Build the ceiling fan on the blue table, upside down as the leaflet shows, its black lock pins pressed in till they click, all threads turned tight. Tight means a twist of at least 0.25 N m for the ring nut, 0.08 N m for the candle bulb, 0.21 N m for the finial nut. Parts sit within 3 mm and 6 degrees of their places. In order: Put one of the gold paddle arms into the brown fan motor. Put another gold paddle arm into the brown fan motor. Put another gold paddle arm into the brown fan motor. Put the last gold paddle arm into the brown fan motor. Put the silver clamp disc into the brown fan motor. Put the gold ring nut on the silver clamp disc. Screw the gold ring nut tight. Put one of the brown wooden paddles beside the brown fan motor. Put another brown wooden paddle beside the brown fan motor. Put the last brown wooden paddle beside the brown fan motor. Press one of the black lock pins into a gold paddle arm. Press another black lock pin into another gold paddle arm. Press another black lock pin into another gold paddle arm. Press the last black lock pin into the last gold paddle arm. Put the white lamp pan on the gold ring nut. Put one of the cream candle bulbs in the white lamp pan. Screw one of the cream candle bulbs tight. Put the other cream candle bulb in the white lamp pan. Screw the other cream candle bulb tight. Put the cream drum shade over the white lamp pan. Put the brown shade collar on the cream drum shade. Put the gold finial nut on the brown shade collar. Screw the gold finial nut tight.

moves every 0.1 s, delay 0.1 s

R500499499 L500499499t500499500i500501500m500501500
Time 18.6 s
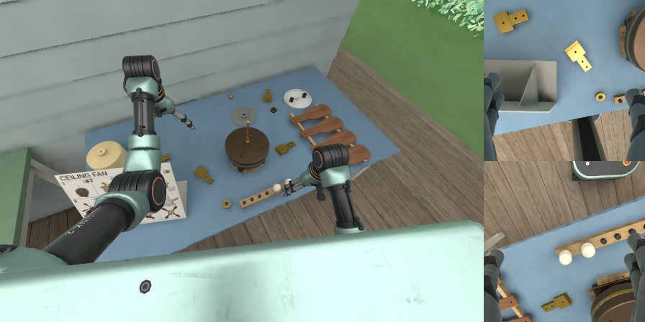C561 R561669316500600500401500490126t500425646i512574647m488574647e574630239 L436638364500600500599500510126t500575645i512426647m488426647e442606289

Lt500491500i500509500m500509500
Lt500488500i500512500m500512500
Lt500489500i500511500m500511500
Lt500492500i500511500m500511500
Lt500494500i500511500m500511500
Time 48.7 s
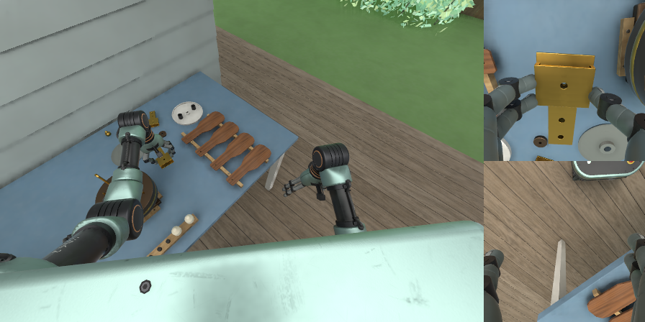C561 R561669316500600500401500490126t500425646i512574647m488574647e574630239 L414676356502600504430504429052t500534645i512465646m488465646e426616275

L482490498500462500500
L482491497500462500500
L482492495499462499500
L482493494499462499500
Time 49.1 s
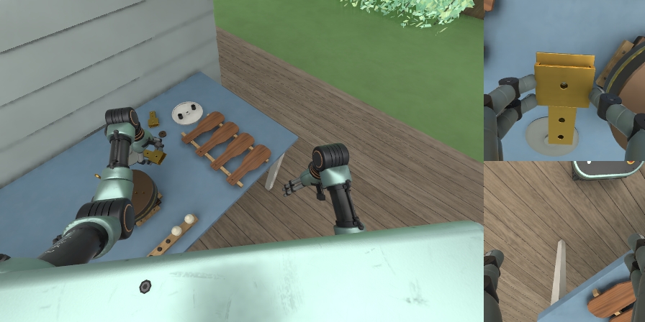C561 R561669316500600500401500490126t500425646i512574647m488574647e574630239 L406672355500600504480504402052t500534645i512465646m488465646e421615274

L482495493499462500500
L482496492499461500500
L483497492500462499500
L483498492500462499500
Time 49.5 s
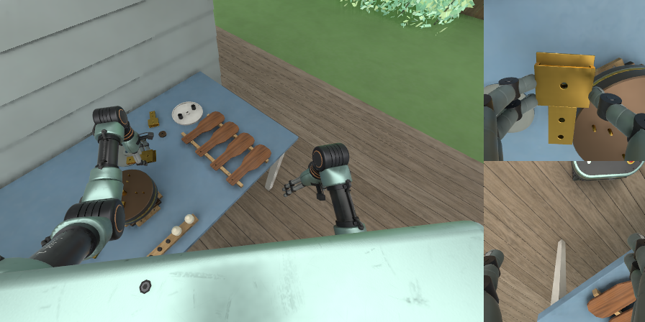C561 R561669316500600500401500490126t500425646i512574647m488574647e574630239 L398671353499600503537503407052t500534645i512465646m488465646e416614273

L483499491499462500500
L484500491499463500500
L484501491500463499500
L484502491500462499500
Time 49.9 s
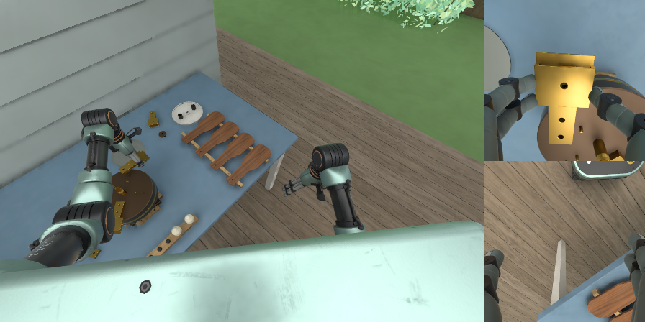C561 R561669316500600500401500490126t500425646i512574647m488574647e574630240 L391671349499600501581502441052t500534645i512465646m488465646e412613271

L485502490499464499500
L487501491500468500500
L489500493500474500500
L493499495500481500500
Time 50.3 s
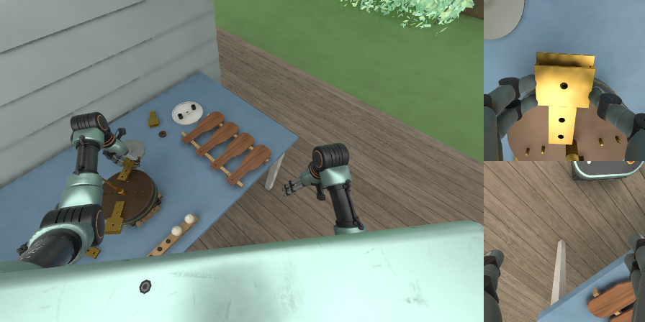C561 R561669316500600500401500490126t500425646i512574647m488574647e574630240 L385672346500600501599500490052t500534645i512465646m488465646e408612269

L497499498500490500500
hold
L500498499
hold
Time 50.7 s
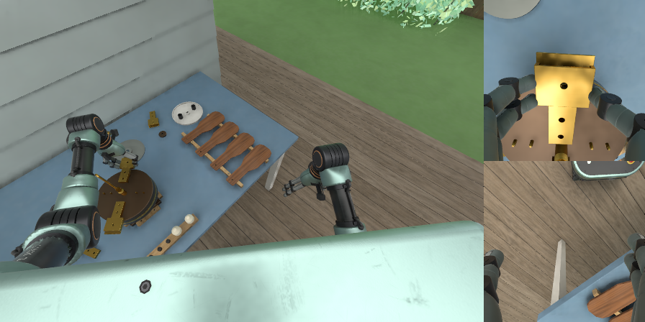C561 R561669316500600500401500490126t500425646i512574647m488574647e574630240 L383672345500600500600500502052t500534645i512465646m488465646e407612269

hold
hold
L502498499
hold
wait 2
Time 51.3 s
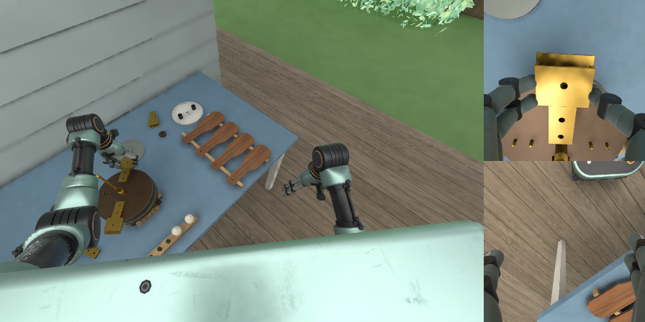C561 R561669316500600500401500490126t500425646i512574647m488574647e574630240 L383672345500600500600500502052t500534645i512465646m488465646e407612269

L501500499499499500500
L501502499498499500500
L502503499497499500500
L502503500
L502504499499500500500
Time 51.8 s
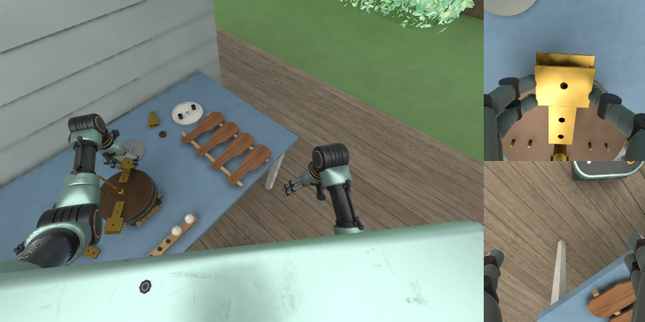C561 R561669316500600500401500490126t500425646i512574647m488574647e574630240 L384674345500600497600500504052t500534645i512465646m488465646e408611271

L501504499
L500504499
L500504499
L501504499
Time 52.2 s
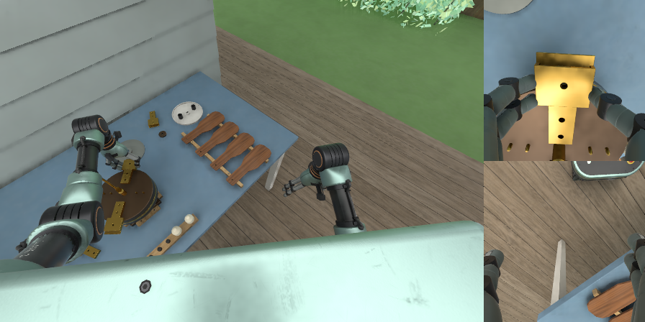C561 R561669316500600500401500490126t500425646i512574647m488574647e574630240 L384676345500600497600500503052t500534645i512465646m488465646e409611272

L501504499
L501503499
hold
hold
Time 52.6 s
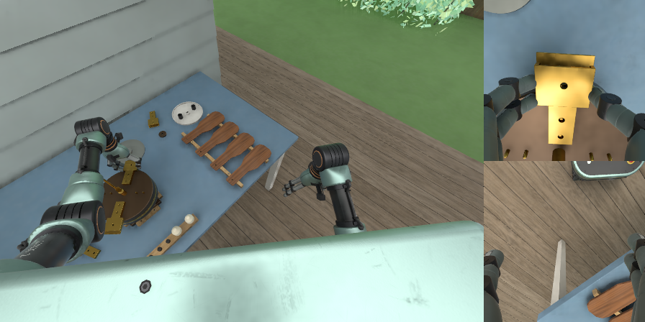C561 R561669316500600500401500490126t500425646i512574647m488574647e574630240 L384679345500600497600500503052t500534645i512465646m488465646e409611272

Lt500478494i500519496m500519496
Lt500490498i500508499m500508499
Lt500501500i500499500m500499500
Lt500502500i500498500m500498500
Lt500503500i500497500m500497500
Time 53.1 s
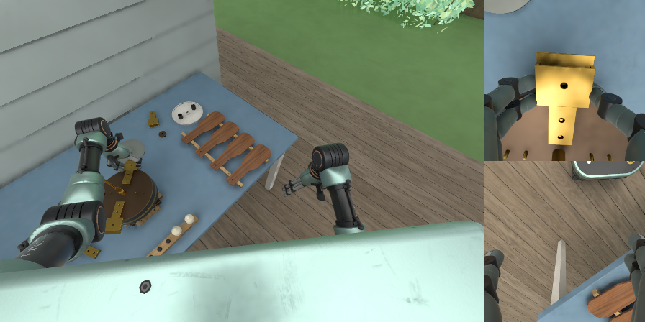C561 R561669316500600500401500490126t500425646i512574647m488574647e574630240 L384679345500600497600500503055t500536645i512463646m488463646e409611272

Lt500503500i500497500m500497500
L500499499t500510500i500491500m500491500
Li500492500m500493500
Lt500507500
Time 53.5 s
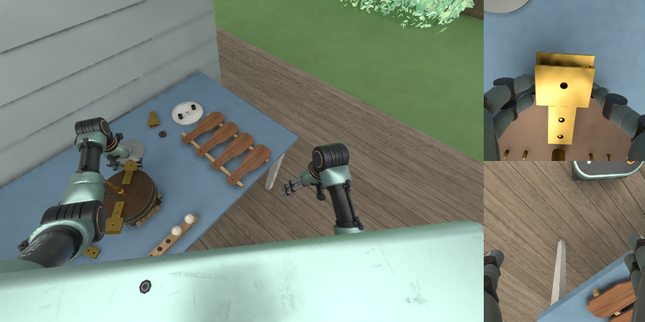C561 R561669316500600500401500490126t500425646i512574647m488574647e574630240 L384679345500600497600500503071t500544645i512456647m488456646e409611272

Li500498500
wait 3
L501497499
L501496499
L500487499
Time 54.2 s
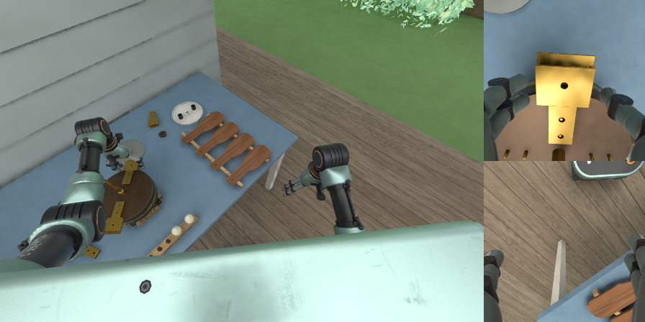C561 R561669316500600500401500490126t500425646i512574647m488574647e574630240 L384678345500600497600500503076t500547645i512454647m488455646e409611272

L499475499500502500500
L494468499501512499500
L487467497502525497500
L480473495503534497500
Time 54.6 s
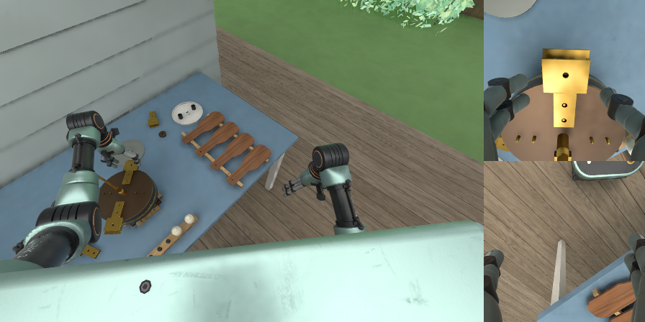C561 R561669316500600500401500490126t500425646i512574647m488574647e574630240 L382668345501600498600499491076t500547645i512454647m488455646e404610270

L476481493504537498500
L472490490503538500500
L468495488503539501500
L468498484503539502500
